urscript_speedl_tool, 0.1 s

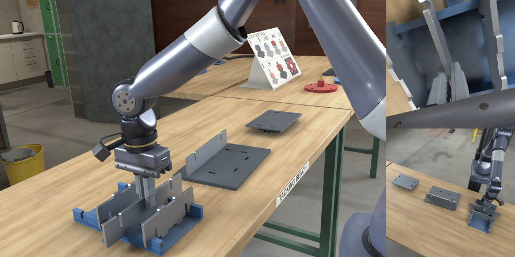R -117 387 682, 1 100 0, -83 1 56, 6. Base. Camera 440, -2 32 95, 100 6 0

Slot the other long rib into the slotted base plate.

speedl(in_tool([-0.002, -0.005, -0.195, 0.00, 0.00, 0.00]), a=5)
rq_move(255)
set_base([0.000, 0.000, 0.00])
